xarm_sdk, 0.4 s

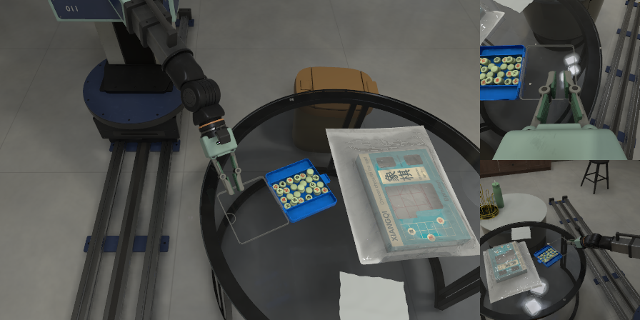R 649 397 59, 72 35 -60, 43 -90 0, 13. Camera 1090 410 788, -58 0 -82, 0 100 0
arm.set_servo_cartesian([648.9, 397.1, 58.6, -179.7, -53.1, 25.3])
arm.set_gripper_position(114)

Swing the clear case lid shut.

arm.set_servo_cartesian([647.4, 355.7, 52.6, -180.2, -53.9, 25.0])
